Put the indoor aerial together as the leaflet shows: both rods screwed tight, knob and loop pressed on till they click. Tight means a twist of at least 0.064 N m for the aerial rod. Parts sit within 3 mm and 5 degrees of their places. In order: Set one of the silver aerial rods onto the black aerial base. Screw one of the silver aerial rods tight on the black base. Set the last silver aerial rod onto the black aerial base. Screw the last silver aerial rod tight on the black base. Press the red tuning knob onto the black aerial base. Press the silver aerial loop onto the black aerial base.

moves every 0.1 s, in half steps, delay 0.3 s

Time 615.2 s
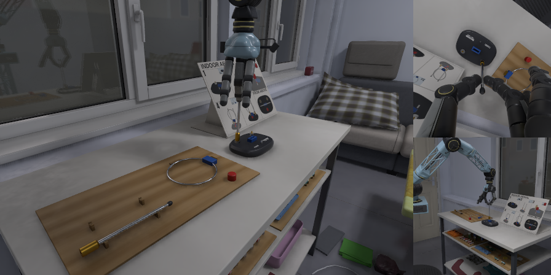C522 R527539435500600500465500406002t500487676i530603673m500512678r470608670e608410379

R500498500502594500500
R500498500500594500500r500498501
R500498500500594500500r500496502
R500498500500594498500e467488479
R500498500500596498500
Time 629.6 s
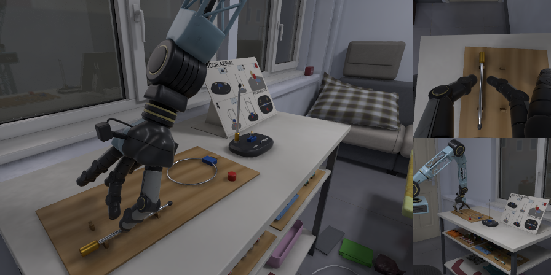C522 R462573336464587465430499571018t500478675i530621660m500520677r470625657e554419369

R500510500t500496502i500503497m500507503
Ri500506494m500510504r500503498
Rm500504502
Rm500501500
hold
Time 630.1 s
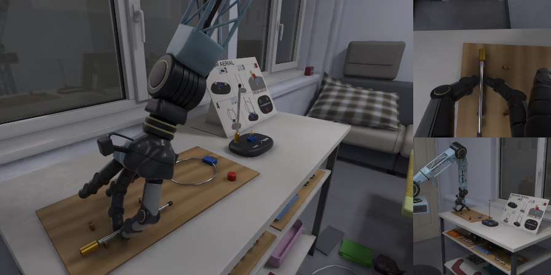C522 R462578336464587465430499571010t500481674i530617663m500515677r470623658e552423372

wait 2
R500502500t500502500m500499500
R500504498t500505500m500495500
hold
R500504500t500505500m500495500
Rt500505500m500495500
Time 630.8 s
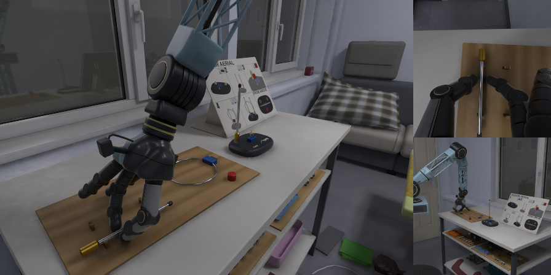C522 R462579336464587465430499571014t500480676i530619662m500518678r470625657e551423372

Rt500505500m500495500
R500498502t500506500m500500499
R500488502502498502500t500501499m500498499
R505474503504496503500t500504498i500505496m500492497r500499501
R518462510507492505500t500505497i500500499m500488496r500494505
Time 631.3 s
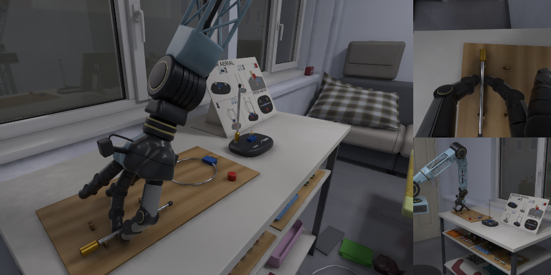C522 R462578336464587465430500571005t500485677i530619662m500513679r470625657e552423371

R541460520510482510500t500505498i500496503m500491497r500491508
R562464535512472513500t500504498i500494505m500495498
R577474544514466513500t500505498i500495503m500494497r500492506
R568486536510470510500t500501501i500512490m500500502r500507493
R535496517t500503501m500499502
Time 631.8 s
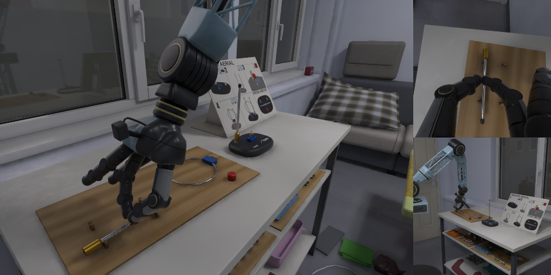C522 R471570341462587467421489561000t500487675i530613667m500507676r470617663e564416372

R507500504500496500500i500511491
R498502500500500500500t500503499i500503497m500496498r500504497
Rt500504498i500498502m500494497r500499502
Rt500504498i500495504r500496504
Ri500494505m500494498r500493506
